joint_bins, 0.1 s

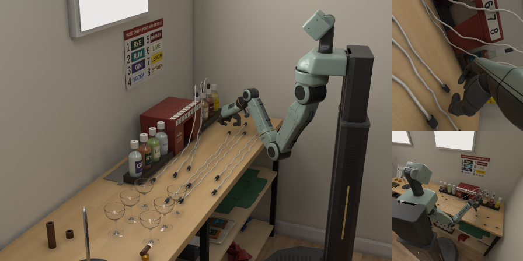R joints 49 22 114 11 -93 -53, 489 -436 53, -3 -46 -88, 100 -3 -2, 18, tips 22 30 129, 23 81 131, 8 53 90, -14 49 80. Torso joints 516. Base. Camera 155 2368 1125, 17 -91 -37, -98 -19 0

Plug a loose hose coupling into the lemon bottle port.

129 128 126 132 129 128 35 128 128 128 128 128 128 128 128 128 128 128 128 128 128 128 128
